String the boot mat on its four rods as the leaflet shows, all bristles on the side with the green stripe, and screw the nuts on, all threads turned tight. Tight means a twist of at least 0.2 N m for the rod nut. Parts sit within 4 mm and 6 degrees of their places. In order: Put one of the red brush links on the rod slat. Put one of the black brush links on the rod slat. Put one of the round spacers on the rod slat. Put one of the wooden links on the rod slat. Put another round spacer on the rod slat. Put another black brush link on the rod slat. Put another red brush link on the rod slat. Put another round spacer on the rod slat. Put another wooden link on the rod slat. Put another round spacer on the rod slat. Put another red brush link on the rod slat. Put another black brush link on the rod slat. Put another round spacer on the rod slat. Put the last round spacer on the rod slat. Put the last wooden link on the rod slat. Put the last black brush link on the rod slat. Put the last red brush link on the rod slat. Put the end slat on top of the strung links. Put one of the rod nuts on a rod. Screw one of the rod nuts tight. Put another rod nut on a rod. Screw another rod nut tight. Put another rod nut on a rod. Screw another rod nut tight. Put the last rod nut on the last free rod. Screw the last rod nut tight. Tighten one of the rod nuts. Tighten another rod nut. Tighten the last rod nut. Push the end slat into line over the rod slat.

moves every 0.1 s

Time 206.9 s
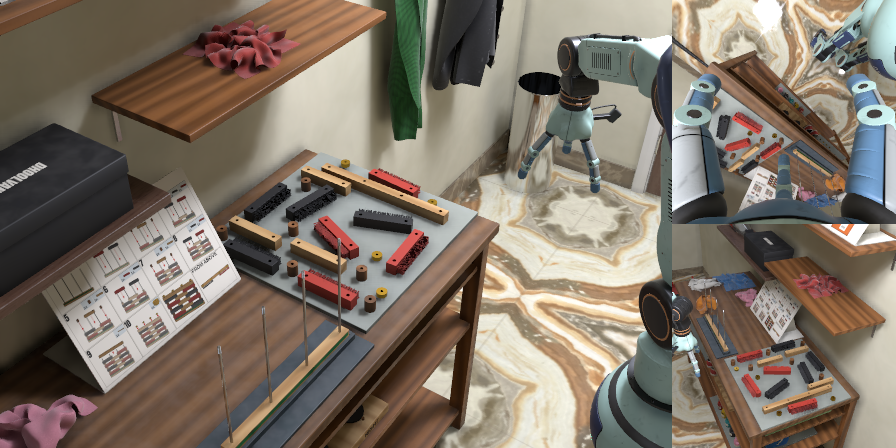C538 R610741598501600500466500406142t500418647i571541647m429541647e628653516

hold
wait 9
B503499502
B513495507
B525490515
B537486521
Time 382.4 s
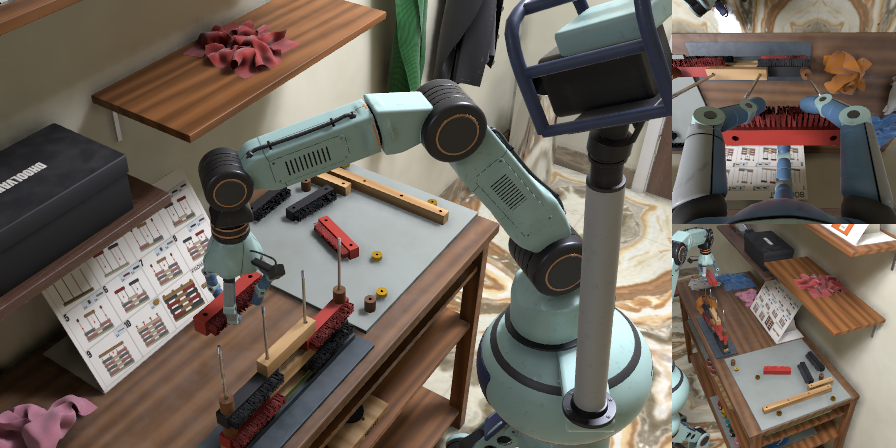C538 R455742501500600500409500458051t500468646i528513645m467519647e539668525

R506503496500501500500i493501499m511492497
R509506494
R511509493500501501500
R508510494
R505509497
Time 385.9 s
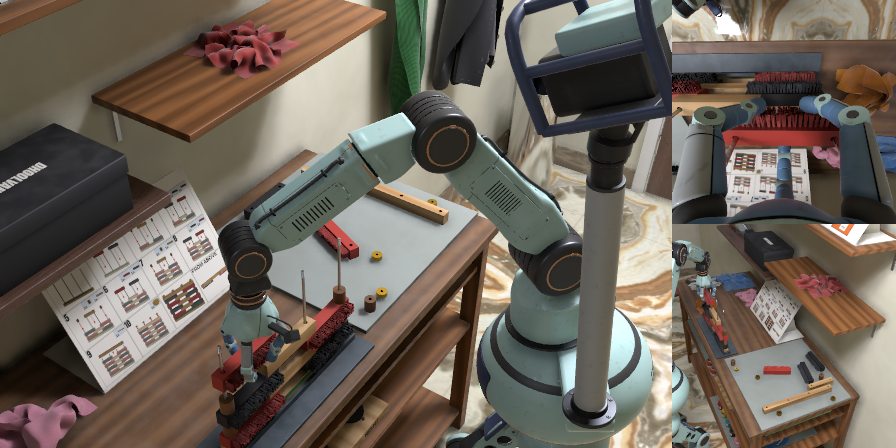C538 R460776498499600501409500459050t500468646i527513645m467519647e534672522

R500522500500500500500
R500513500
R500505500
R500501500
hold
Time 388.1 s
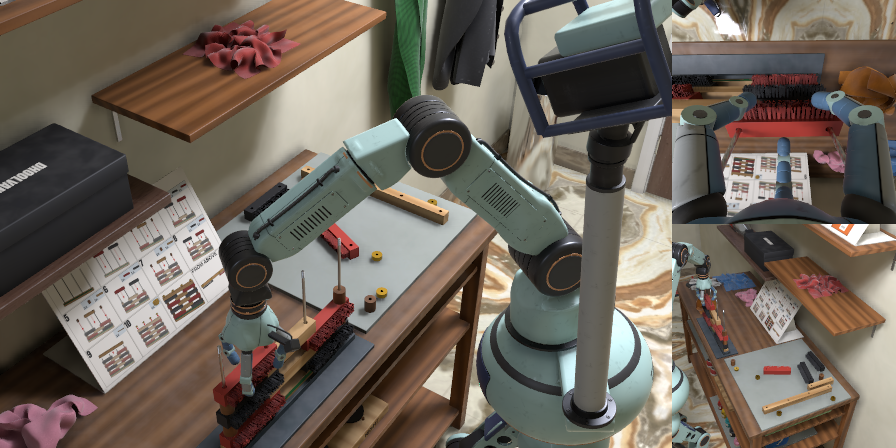C538 R460777498499600501409500459071t500457647i538522647m461522647e533673521

R501455500
R501445500
R502442502
R507447508
R513454517t500498500i501501500m499501500
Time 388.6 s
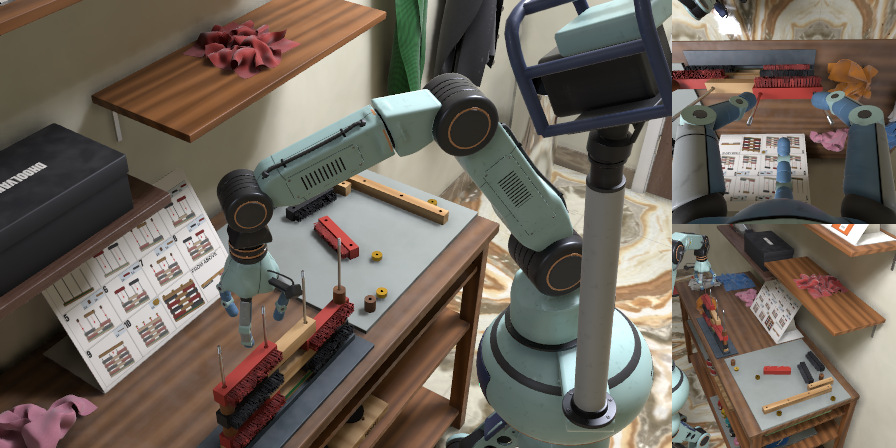C538 R462748500499600501409499459071t500456647i538522647m462522647e542666525

R523466529
R532479538500501499500
R536489543500502499500
R538496545
R538502546501501500500
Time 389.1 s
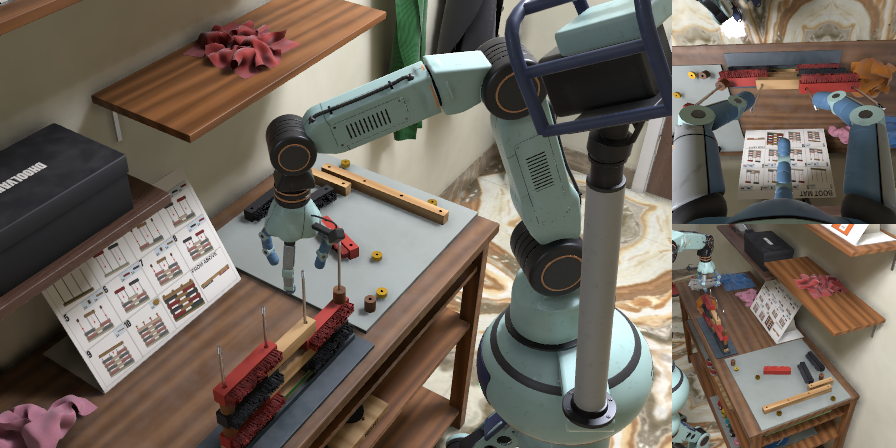C538 R480739523499600500408499461074t500455647i539522647m461523647e562655534

R537507548501502500500
R535511549
R533514550501501499500
R530518551501502499500
R527520550
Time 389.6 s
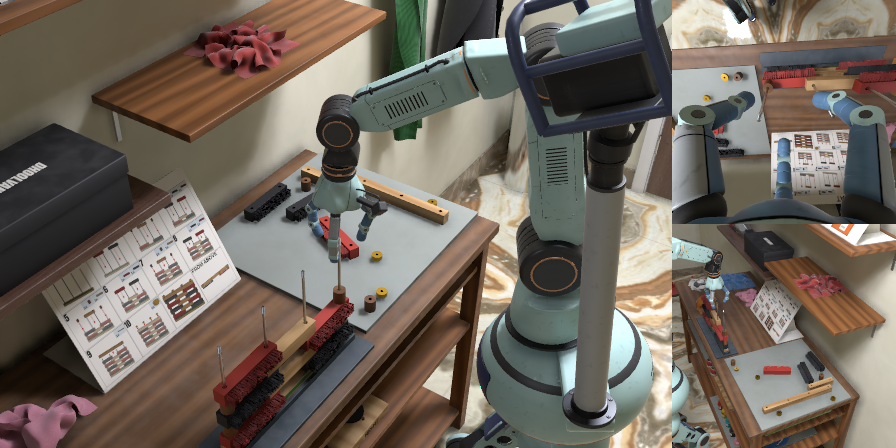C538 R497746547499600500407499463074t500455647i539522647m461523647e578651538

R524523552501501499500
R521526553501501499500
R516528552501502500500
R513531553
R508532554501501499500
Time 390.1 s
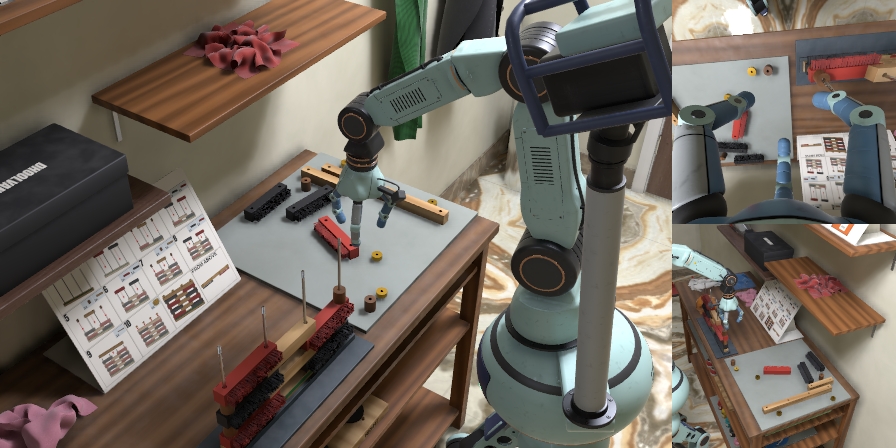C538 R508761578499600500406499465074t500455647i539522647m461523647e574652541

R504532554501502499500
R501534554
R498534553
R494533552501501500500
R490533553501502500500
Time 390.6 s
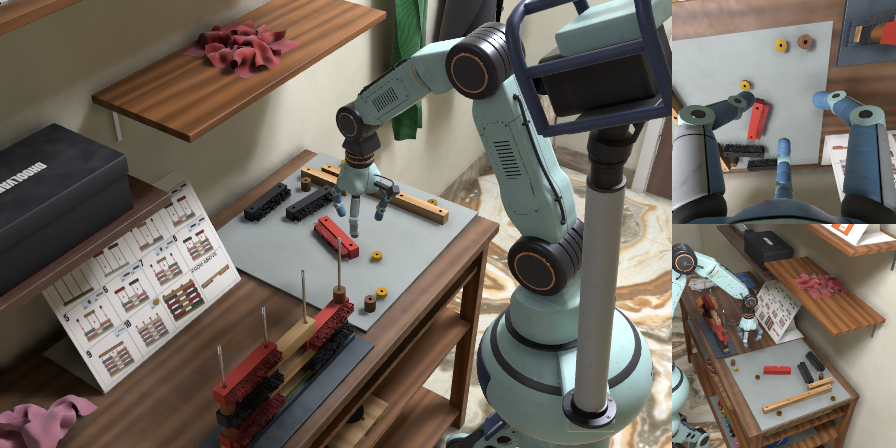C538 R508779607500600499405500468074t500455647i539522647m461523647e557660558

R487533553
R485532553502501500500
R483530552502502500500
R481529553
R479527554
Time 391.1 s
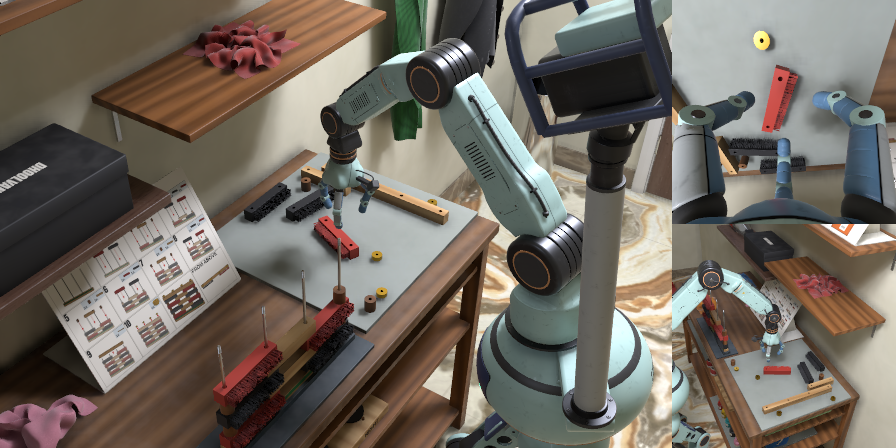C538 R499795636501600500405501470074t500455647i539522647m461523647e543677580

R478524555501501501500
R478521556501502501500
R478518556
R479515553501501500500
R482511546
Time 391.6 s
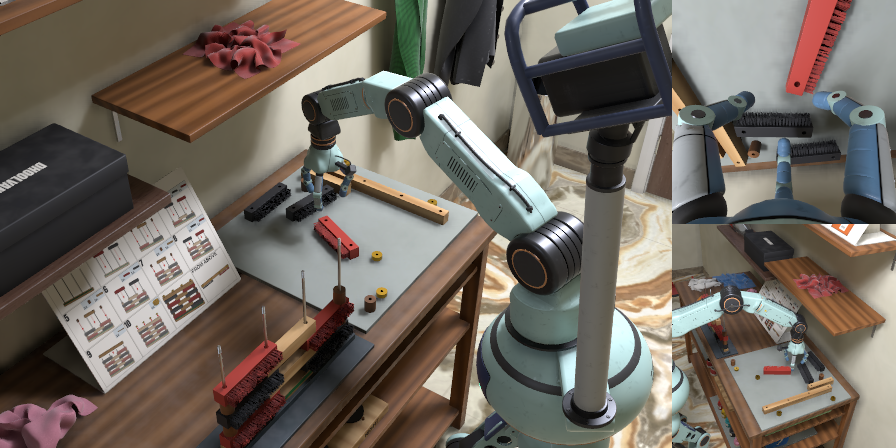C538 R489804663501600500404501472074t500455647i539522647m461523647e536704599

R487507533501501501500
R492505521
R496503510
hold
R499500500500500500500
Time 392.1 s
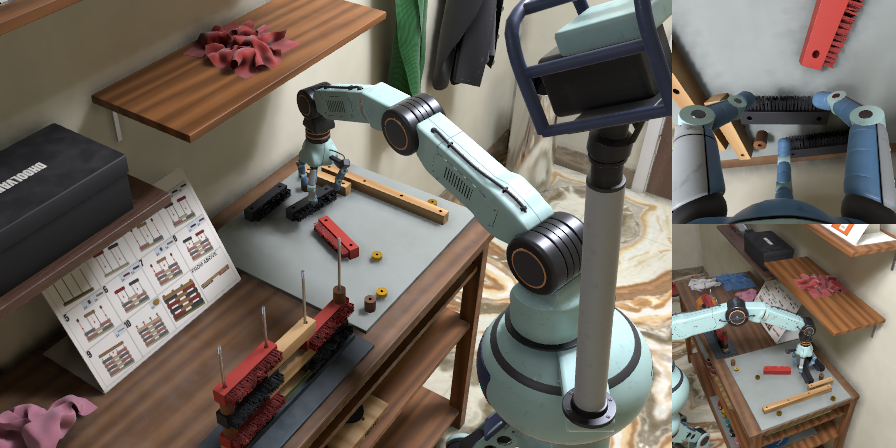C538 R485806673500600500404500473074t500455647i539522647m461523647e535718605

hold
hold
hold
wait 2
R498504502
R497509504
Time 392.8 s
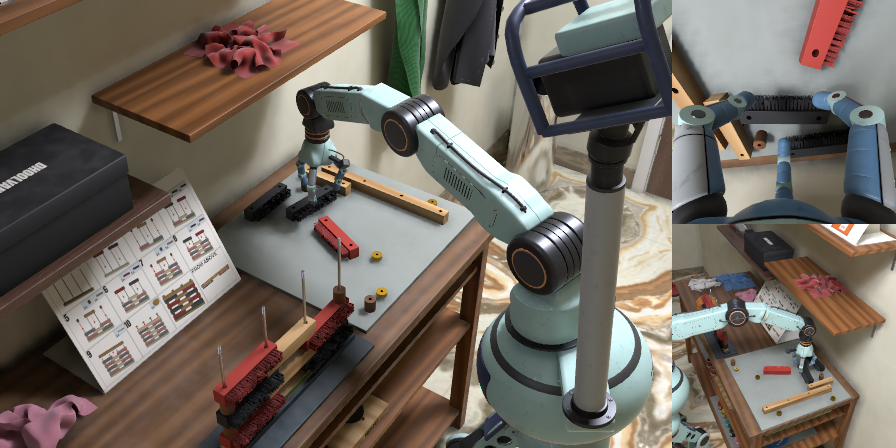C538 R485806673500600500404500473074t500455647i539522647m461523647e534720606

R496517505
R495522506
R496524504
R498521502
R499515501
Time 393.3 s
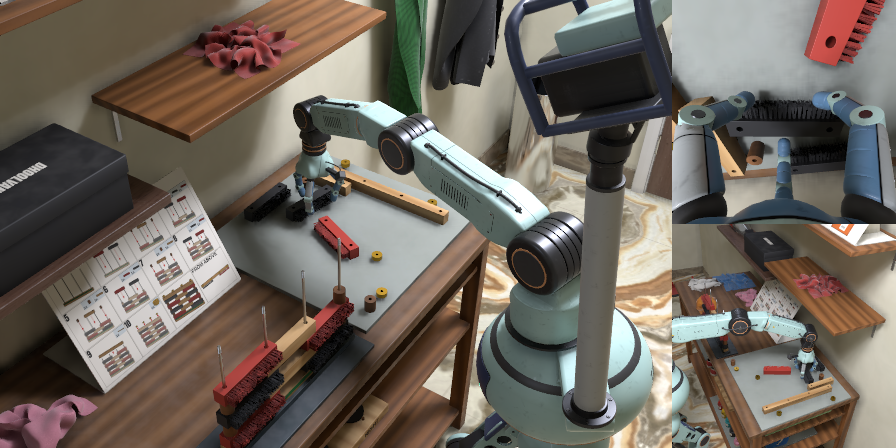C538 R483817675501600500404501473074t500455647i539522647m461523647e533733608

R500510500
R500505500
hold
hold
Rt500506500i495497500m505497500
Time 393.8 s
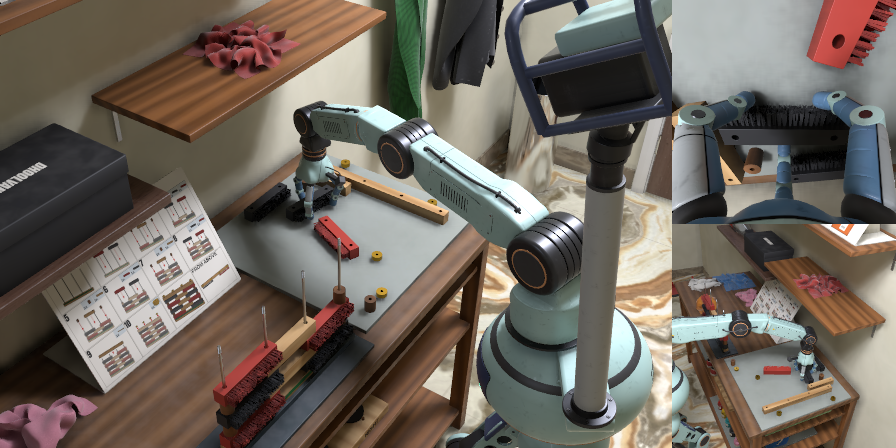C538 R483820675500600500404500473074t500455647i539522647m461523647e533734608

Rt500503500i499499500m501499500
Rt500505499i494496499m506496499
Rt500505500i496498500m504498500
Rt500505500i496498500m504498500
Rt500504500i496498500m504498500
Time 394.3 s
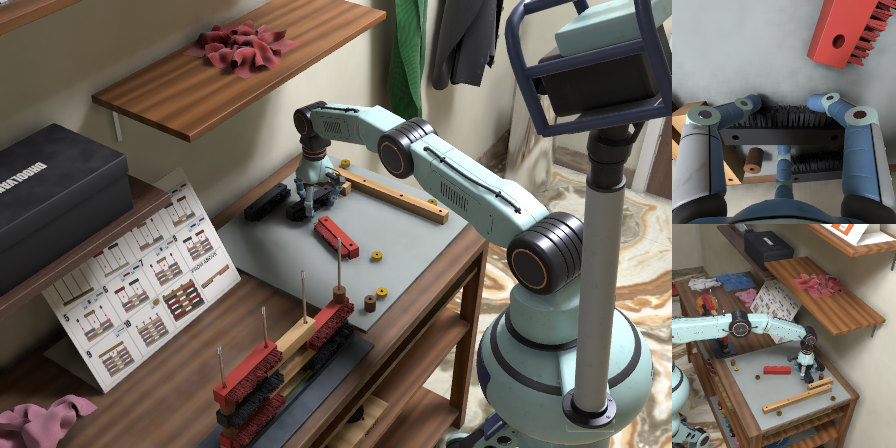C538 R483820675500600500404500473060t500463647i533519646m466520647e533734608

Rt500505500i496498500m504498500
Rt500502499
Rt500505498i493496498m507495498
Rt500506498i492496497m510494497
Rt500507499i491496498m511493497
hold
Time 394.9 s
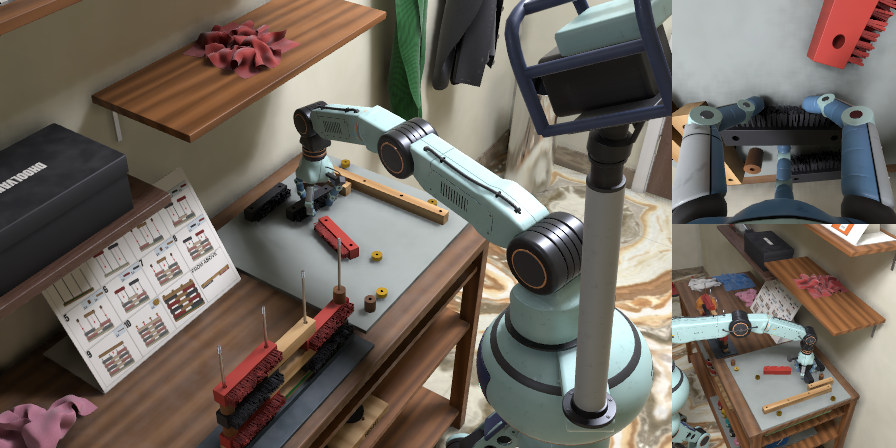C538 R483820675500600500404500473053t500466646i529515645m468519646e533734608

Ri493499499
Ri494500499m510494498
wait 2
R500492500i493501498m510493497
R500484498
R503475490
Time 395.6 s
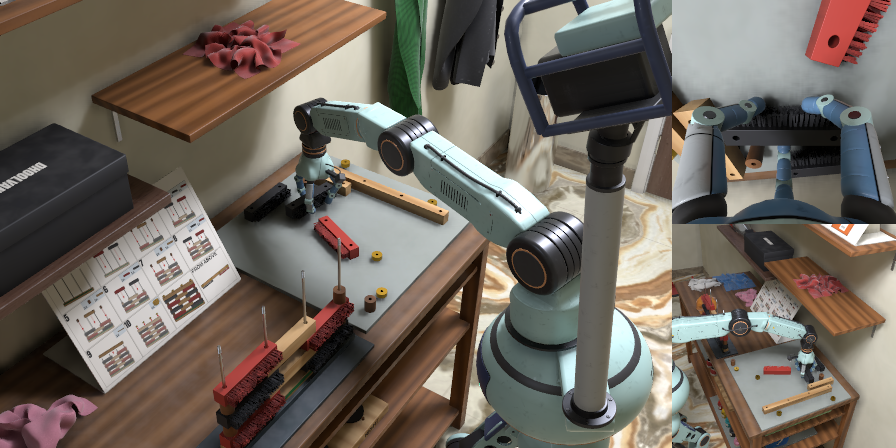C538 R483817675500600500404500473052t500467646i528516646m467519647e533731608

R506470479i494497498m511494497
R509472464500499500500
R511477451
R512479444499498500500
R510480441499498499500
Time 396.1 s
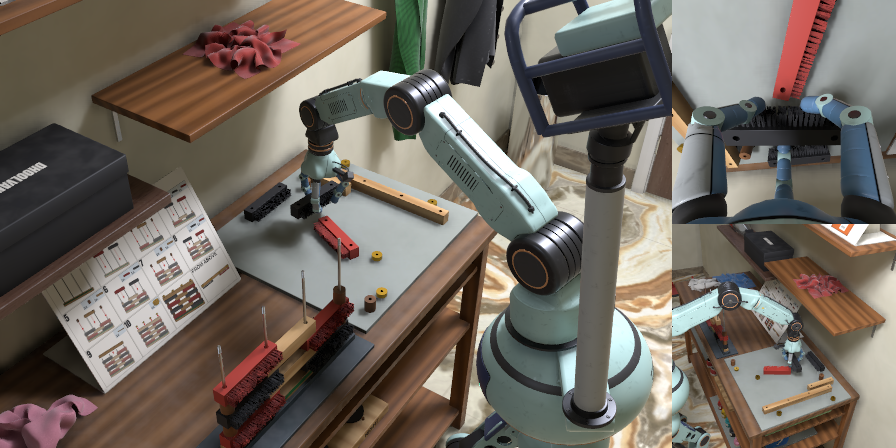C538 R487803654499600501404500471052t500467646i528514645m467519647e535698594

R507478442499498499500
R504475442499498499500i493500499
R501471443499498499500
R499469445499498499500
R497467446499498499500
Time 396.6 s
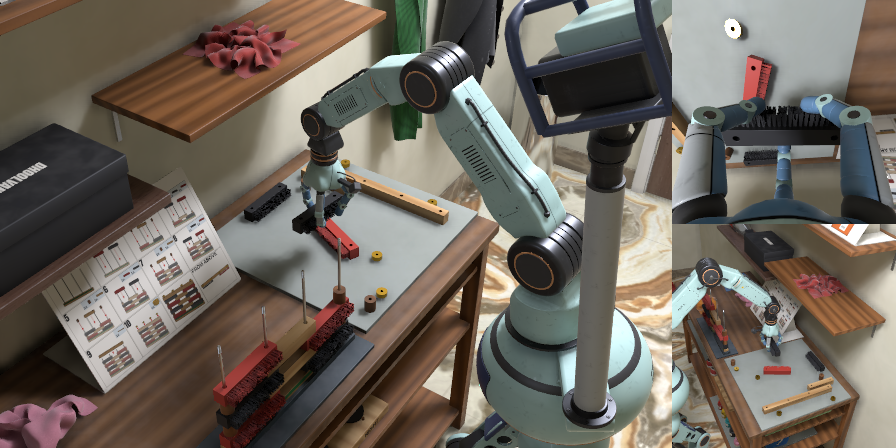C538 R489788623500600501405500468052t500468646i528514646m467519647e541675573

R496466447499498499500m510493497
R495463448499498499500
R495463450499498500500
R496463449499498500500
R497463449499498499500
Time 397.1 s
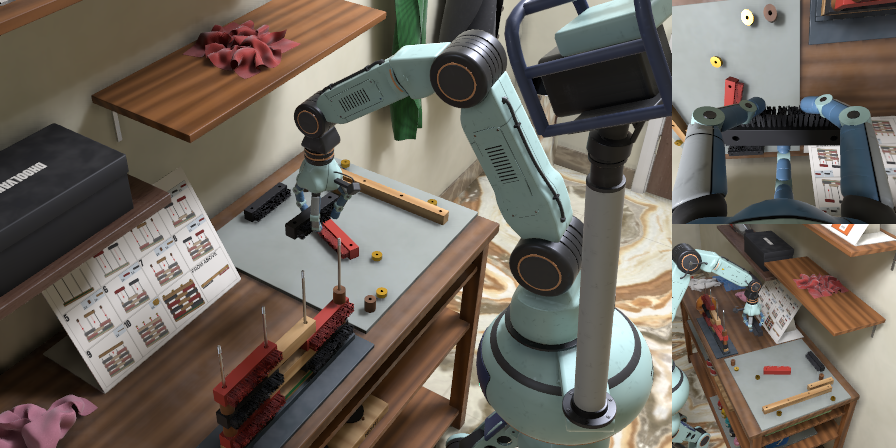C538 R487768595500600501406500465051t500468646i528514646m467519647e552662554

R497463448499498499500
R498465447499498499500i493501498
R499467447499498500500
R500468445499498500500
R501473448499498499500
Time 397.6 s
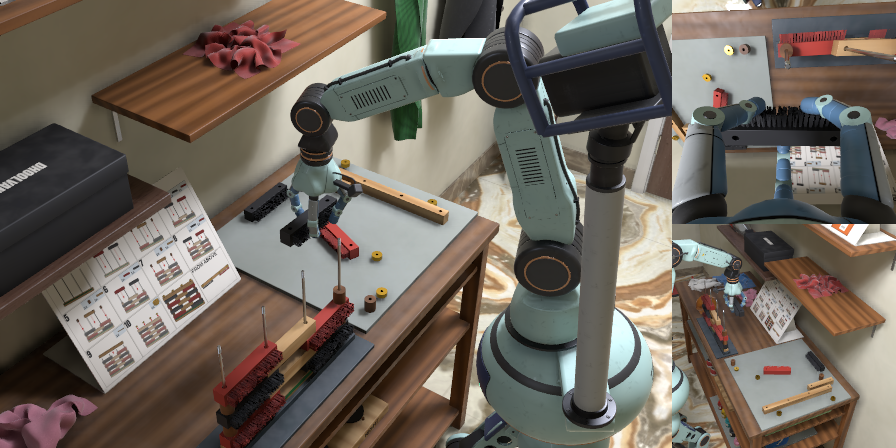C538 R487749565500600502408500461051t500468646i527515645m467519647e565655542

R501478453499498499500i495498499
R501484465
R501490478498499500500
R499495490
hold
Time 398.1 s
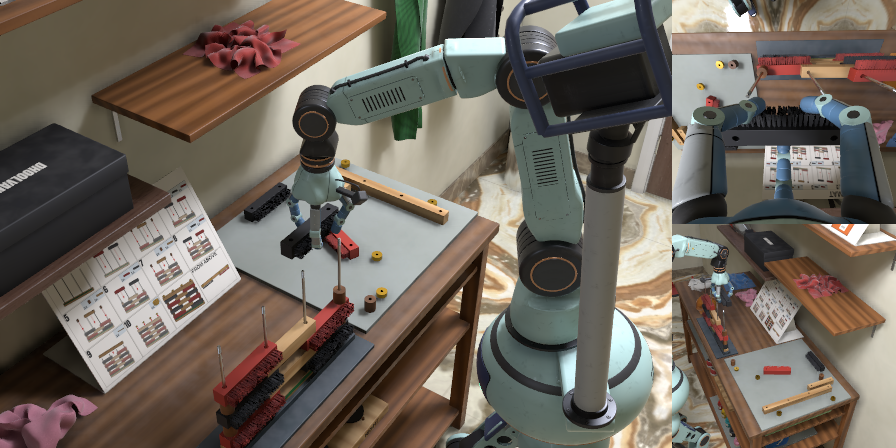C538 R488742549500600500409500459051t500468646i528514646m467519646e571653539

hold
R500500500
hold
Ri494500499
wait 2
R503501498
R506503495
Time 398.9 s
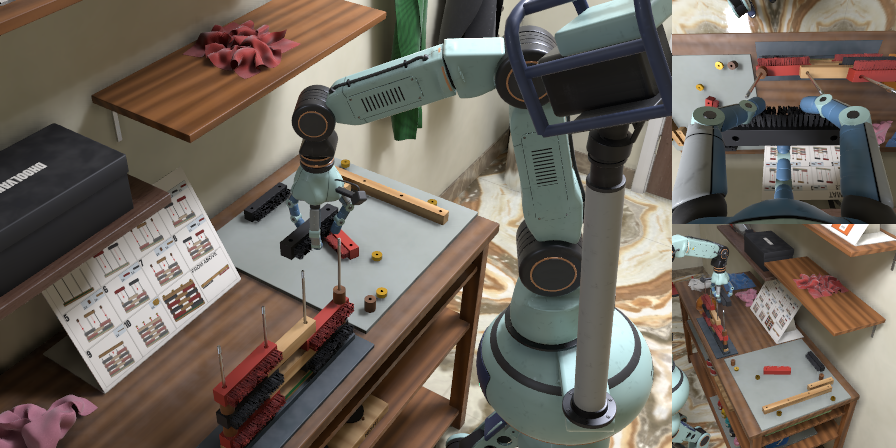C538 R488742549500600500409500459051t500468646i528514646m467519646e571653539

R510506492501500499500
R512509491
R509510493
R506510496i493500498
R502508498
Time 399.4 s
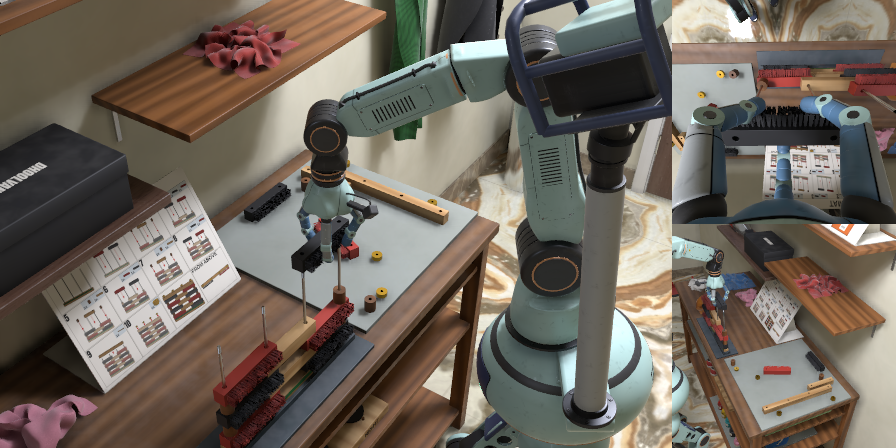C538 R493747545501600501409501459051t500468646i528514646m467519646e573652538

R500505500
R500502500
hold
hold
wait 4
R501501500
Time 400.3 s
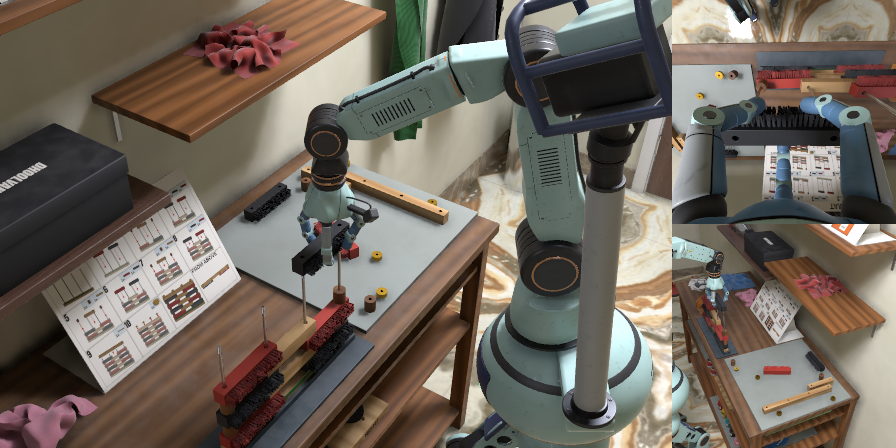C538 R493748545501600501409501459051t500468646i527514645m467519646e573652538

R501503501500499501500
R500504501
R500504500
R500505500
R500505500
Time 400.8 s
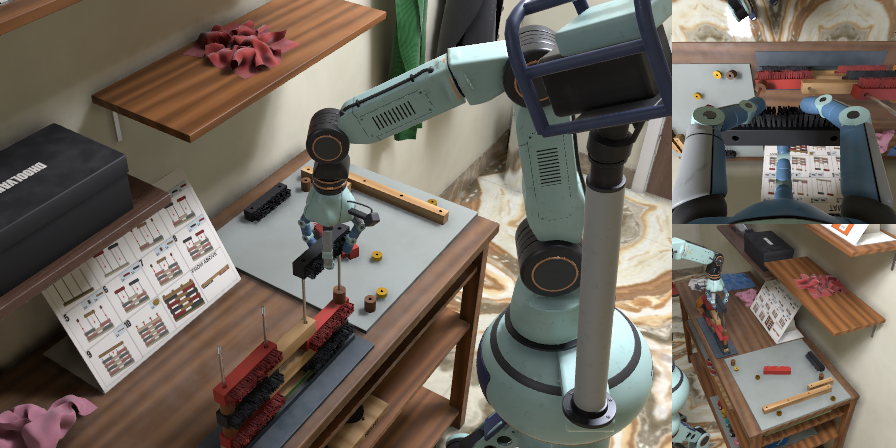C538 R493751545500600501409501458051t500468646i527514645m467519646e573652538

R500505500
R500505500
R500504500
hold
hold
Ri493501499m510493498
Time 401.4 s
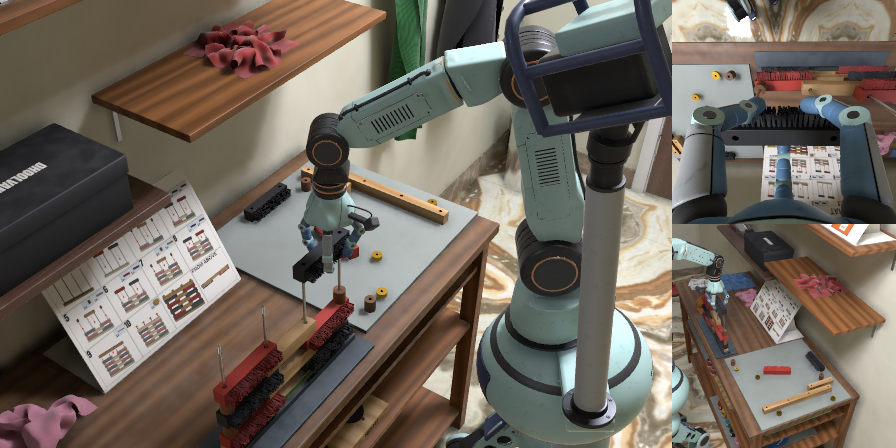C538 R493753545500600501409501458051t500468646i527514645m467519646e572653538

hold
R500503500
R500510500i495498498m511494497
R500521500
R500534500
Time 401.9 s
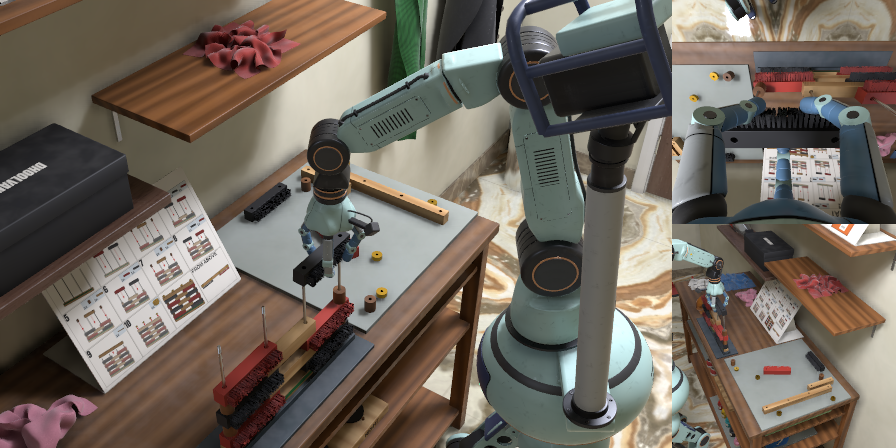C538 R493756545500600501409500458051t500468646i527514645m466519647e570653538

R500539500
R500542500
R500539500
R500533500
R500522500
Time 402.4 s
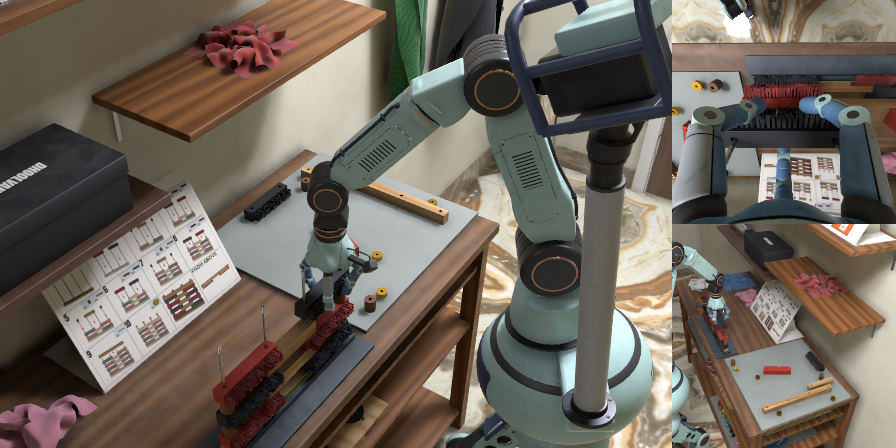C538 R493777545501600501409501458051t500468646i527513645m466519647e557657539

R500512500
R501505500
Ri495501499
R500500500
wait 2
R500500500t500502500i497501500m505496499
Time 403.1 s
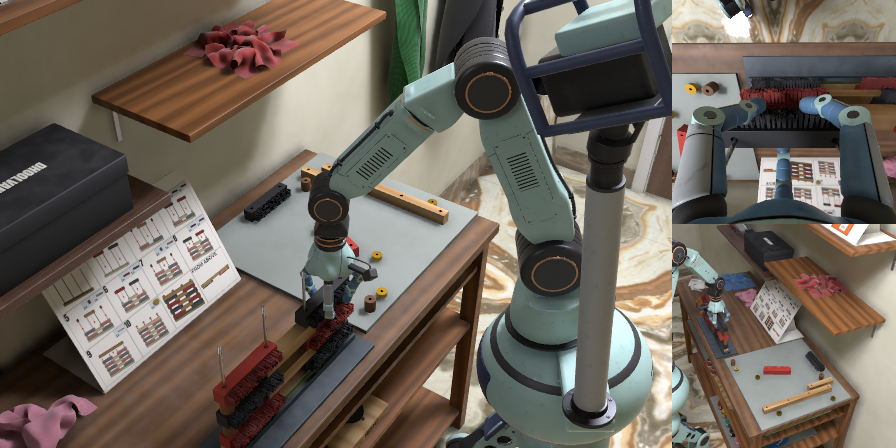C538 R493782545500600501409501458051t500468646i527513645m466519647e555658539

Rt500501500i499500500m500500501
Rt500498500i502501500m498501500
Rt500495500i504502500m497502500
Rt500488500i511507500m493505499
Ri510507501
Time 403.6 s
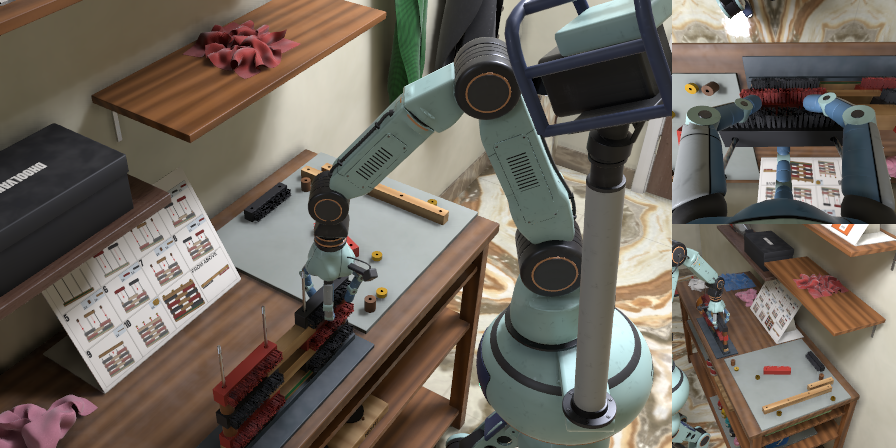C538 R493782545500600501409501458060t500463646i531515645m462521647e555658539

Ri508506501m498502499
Ri504504501m502499500
hold
hold
R500493500
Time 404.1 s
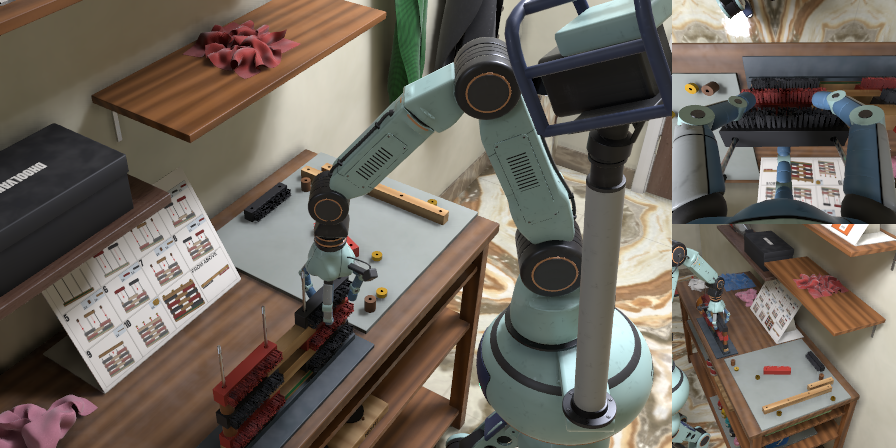C538 R493782545500600501409501458073t500456646i539522647m461522647e555658539

R500485500
R500472500
R500459500
R501451500
R501446501
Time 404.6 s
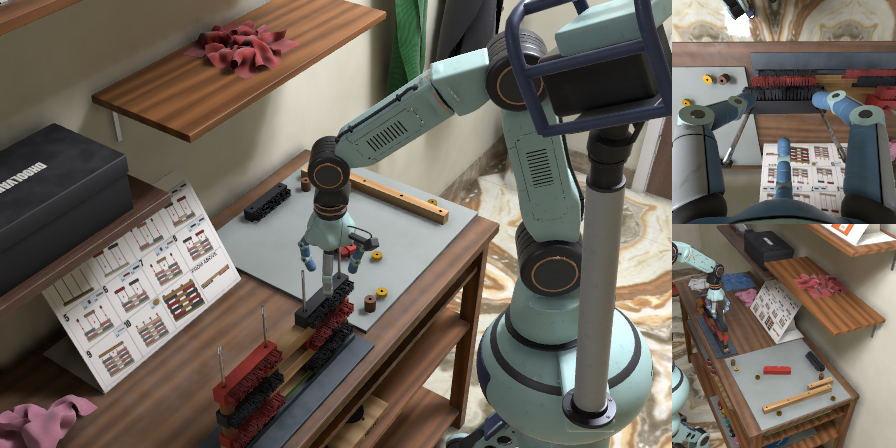C538 R494761545500600501409500458073t500456646i539522647m462522647e566654539

R504452506
R508464514t500506501i495497500m505497500
R513484524t500512501i489494500m511494500
R518503533499500499500t500512500m511494500
R521520537t500512500i489494500m511494500
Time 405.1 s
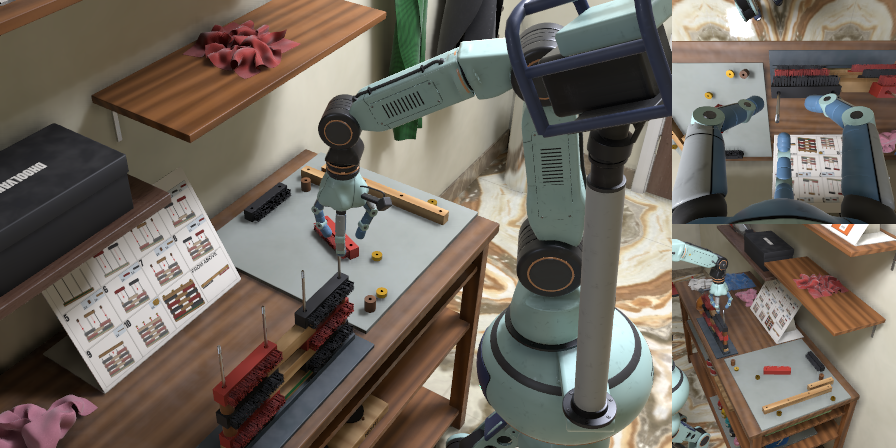C538 R500751557501600499409500458051t500467647i530517647m471517647e577652538

R522532537t500506500i495498500m505497500
R522540535t500505500i495498500m504497500
R520544532t500503499i496498499m504497499
R516548528t500507498i492495497m509495497
R513551524t500500499i499499500m501500500
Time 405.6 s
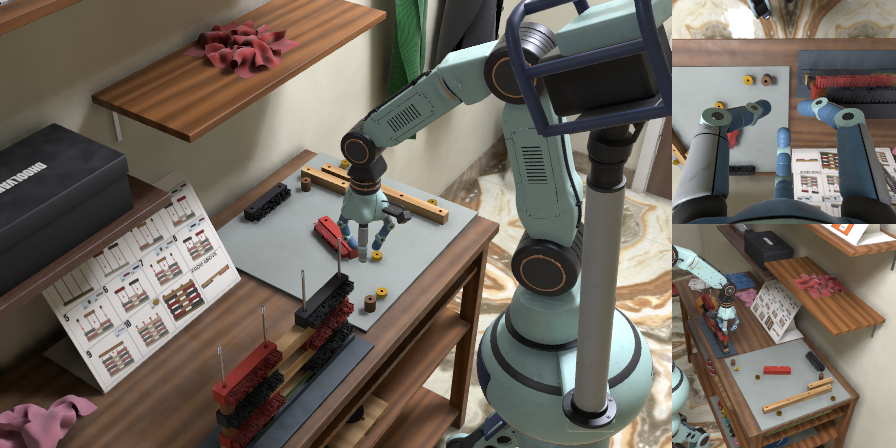C538 R511775575501600499409500458032t500476646i521512645m480512645e569654543

R510552521t500498501
R508553518t500497501
R505549514
R503545511
R501532507500499500500
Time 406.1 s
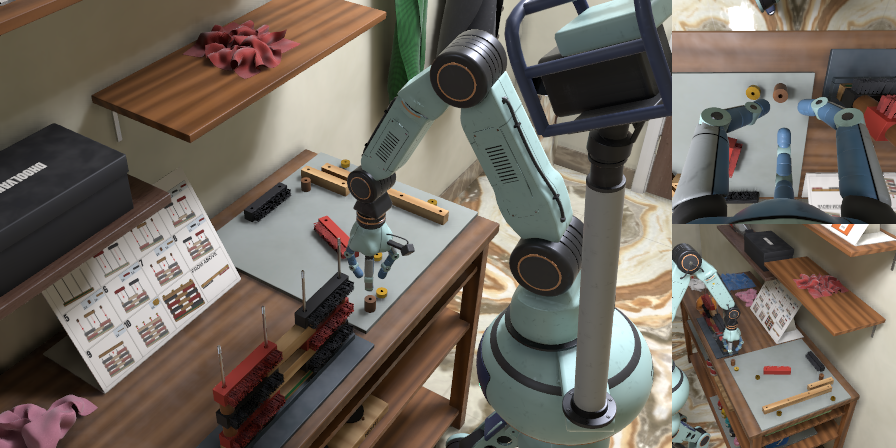C538 R514801583501600499409501458037t500473647i523513646m477513647e551663556

R501518504
R501508502501500500500
hold
R500500500
hold
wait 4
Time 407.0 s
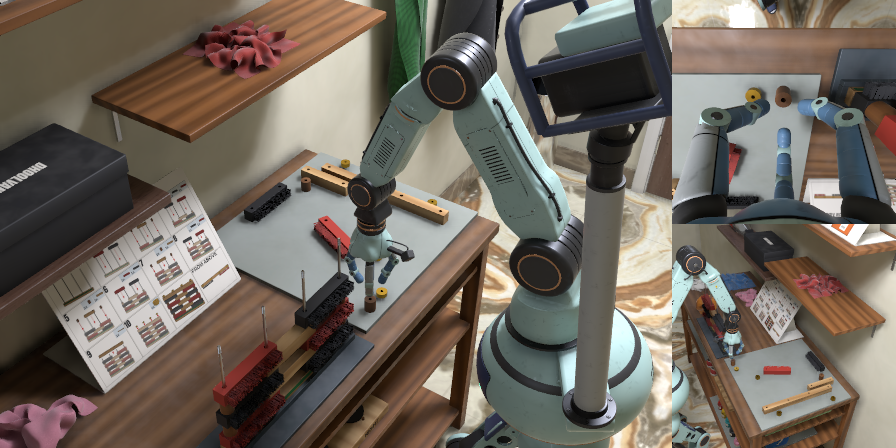C538 R514804584501600499409501458037t500473647i523513646m477513647e547665559

R500504500
R500509500
R500516501
R500521501500500499500
R501523501
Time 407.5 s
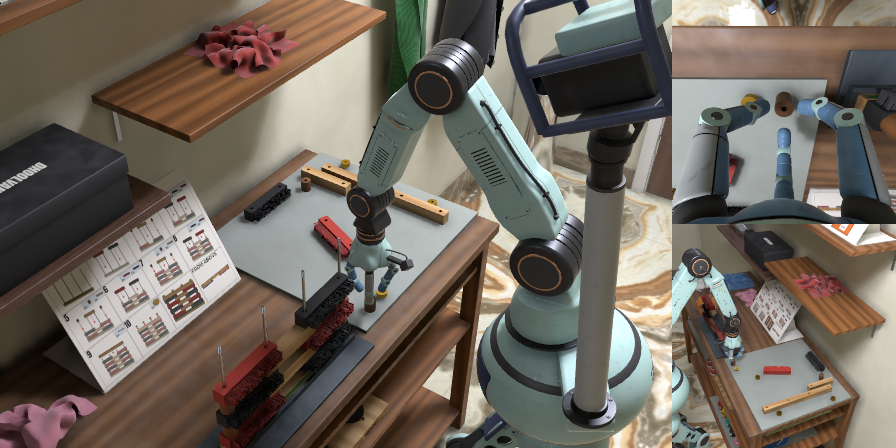C538 R514812584502600499409502458037t500473647i523513646m477514647e542669562

R501520500
R501514500
R500508500
hold
hold
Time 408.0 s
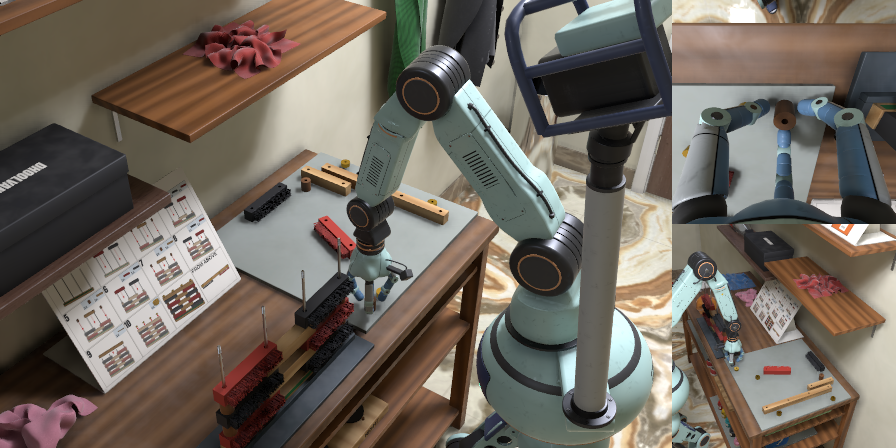C538 R515818584502600499409502458037t500473647i523513646m477514647e538674565

R500500500
hold
Rt500505500i496498500m504497500
hold
Rt500505500i496498500m505497500
Rt500505500i496497500m505497500
Rt500505500i496497500m505497500
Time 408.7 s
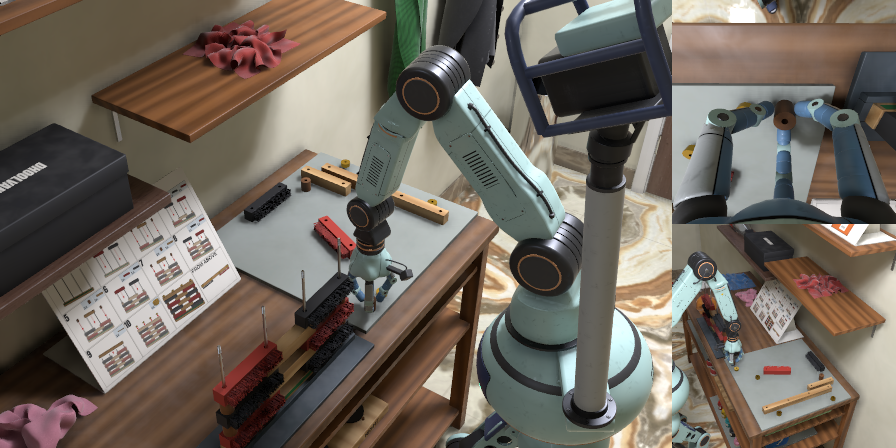C538 R515818584502600499409502458026t500479647i519511647m482510647e538674565

Rt500505500i496497500m505497500
Rt500501500i498499500m501500500
Rt500503498i496498497m505497497
Ri495498497
hold
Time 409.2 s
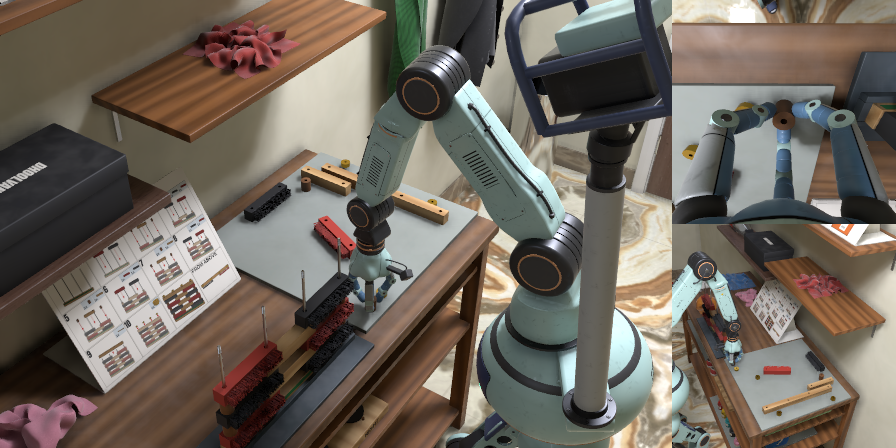C538 R515818584502600499409502458021t500481646i517510646m484509647e538674565

Ri496498499
hold
hold
R500493500
R501483498
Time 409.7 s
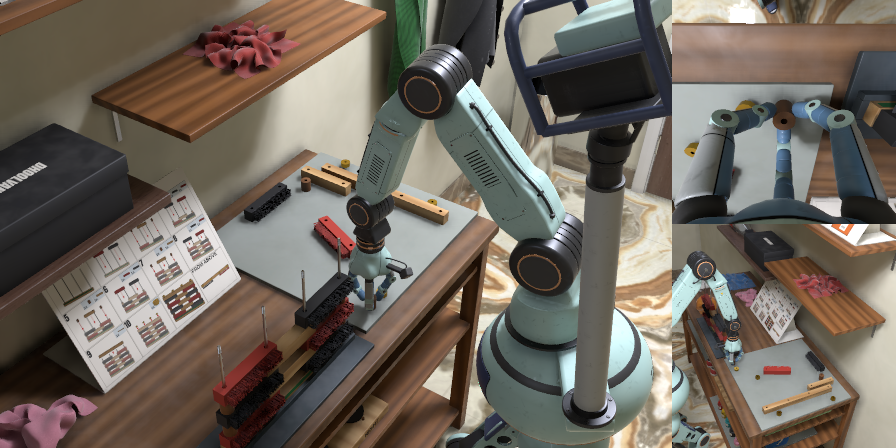C538 R515816584502600499409502458021t500481646i517510647m484509646e538673564

R503470493
R504460486
R506455477
R508452468
R507454462499500500500
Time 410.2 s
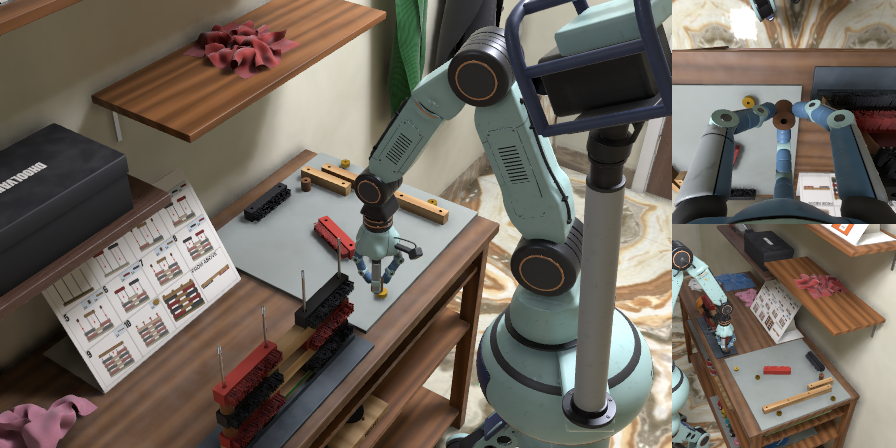C538 R518792572502600500409502458021t500481646i517510647m484509646e557659550

R503456458
R498459455
R493463454
R486465452
R480468452
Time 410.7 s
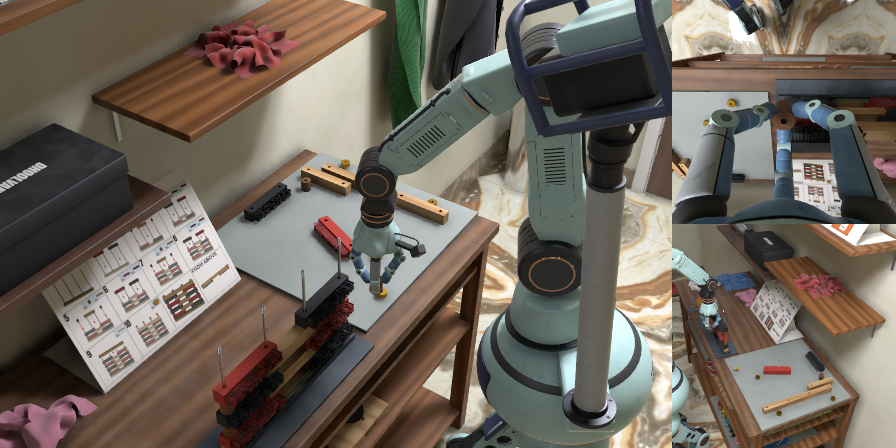C538 R514771547502600500409502458021t500481646i517510647m484509646e578652538

R474471454
R468473454
R463475456
R460477459
R457478462499500500500
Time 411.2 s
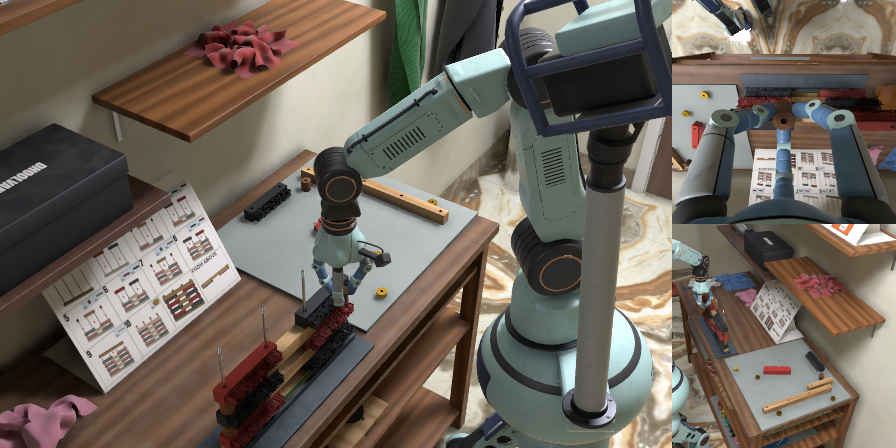C538 R496756524502600500409502458021t500481646i517510647m484509646e572653536

R454479463i496497498m503498499
R453480465
R453481467
R451481468
R450483470
